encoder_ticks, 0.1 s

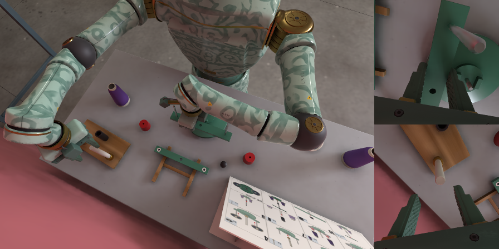R joints 115 17 -63 52 135 -147 -152, 703 -182 179, 0 2 -100, -90 43 1, 50. L joints 114 25 -85 118 131 -115 41, 466 56 78, 1 -1 -100, -100 0 -1, 29. Torso joints 103. Base. Camera 701 192 748, -31 -22 -93, -41 91 -8
3352,2241,1337,2643,3580,370,323,50,3341,2329,1076,3390,3534,743,2519,29,103,0,0,2048

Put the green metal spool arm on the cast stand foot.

3351,2241,1337,2643,3579,371,322,50,3358,2335,1068,3439,3549,757,2555,0,103,0,0,2048
